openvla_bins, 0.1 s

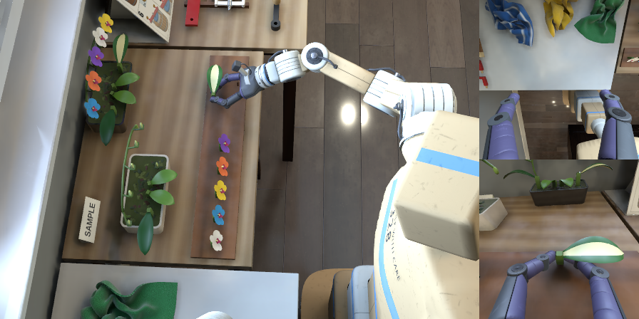R -66 -172 1890, -82 26 51, 6 -85 52, 8, tips 0 -12 145, 0 13 146. L -63 419 1218, 5 43 90, 3 -90 43, 126, tips 0 75 146, 0 -74 147. Base. Camera 1664, -5 -43 -90

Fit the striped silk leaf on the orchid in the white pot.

128 126 124 128 128 128 0 128 128 128 128 128 128 128 128 128 128 128 128 255 128 128 128 128 128 128 128 128 128
